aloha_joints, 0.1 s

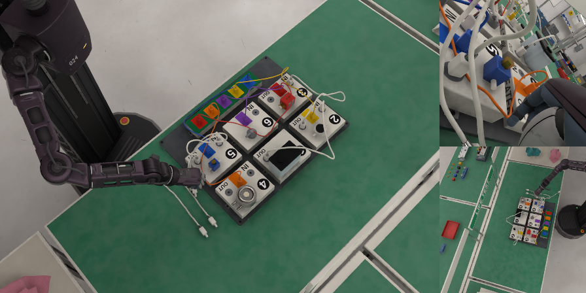R joints 59 42 -83 80 58 -25 2, 597 -142 56, 24 0 -97, 72 67 18, 15, tips 12 20 104, 13 59 105, 5 37 63, -8 34 55, -18 33 50. Torso joints 736. Base. Camera 990 -573 1486, -25 37 -90, 89 46 -5
[1.038, 0.739, -1.457, 1.390, 1.016, -0.432, 0.041, 0.19, 0.012, 0.020, 0.104, 0.013, 0.059, 0.105, 0.005, 0.037, 0.063, -0.008, 0.034, 0.055, -0.018, 0.033, 0.050, 0.736, 0.000, 0.000, 0.000]

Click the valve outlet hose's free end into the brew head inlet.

[1.015, 0.715, -1.453, 1.355, 0.992, -0.411, 0.047, 0.19, 0.012, 0.020, 0.104, 0.013, 0.058, 0.106, 0.005, 0.037, 0.063, -0.008, 0.034, 0.055, -0.017, 0.033, 0.050, 0.736, 0.000, 0.000, 0.000]
